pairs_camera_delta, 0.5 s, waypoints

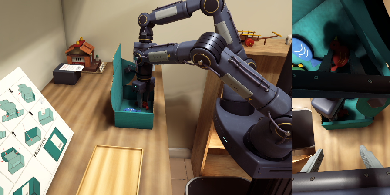R -10 -144 1133, -6 99 12, -100 -6 0, 80. L -15 25 1069, -4 87 49, 62 -36 70, 33. Base. Camera 1393, 5 -87 -49

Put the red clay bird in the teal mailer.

R: position x=+0 y=+0 z=+0 | L: position x=+0 y=+2 z=+1 rotation rx=+0.1 ry=+0.0 rz=+0.1 grip=+12 | base forward=+0 left=+0 turn_left=+0.0
